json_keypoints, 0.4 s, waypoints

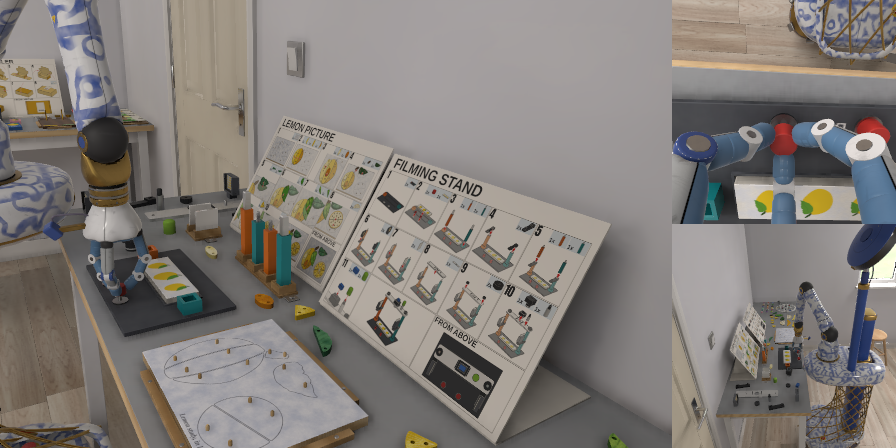R 248 -277 43, 1 1 -100, 45 89 1, 16, tips 0 -16 145, 14 8 145, -14 8 145. Base. Camera 86 -1207 476, 51 79 -33, 85 -53 4
{"arm": {"points": [247.1, -278.1, 163.4, 239.8, -293.6, 43.3, 256.3, -261.3, 43.6], "thumb": [0.0, -16.4, 145.1], "index": [14.0, 7.9, 145.2], "middle": [-13.8, 7.9, 145.2]}, "base": [0.0, 0.0, 0.000]}

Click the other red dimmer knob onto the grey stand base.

{"arm": {"points": [246.8, -278.0, 158.6, 243.1, -286.9, 38.5, 252.7, -268.0, 38.7], "thumb": [0.0, -5.2, 139.3], "index": [0.0, 0.1, 137.3], "middle": [0.3, -0.8, 137.2]}, "base": [0.0, 0.2, 0.000]}
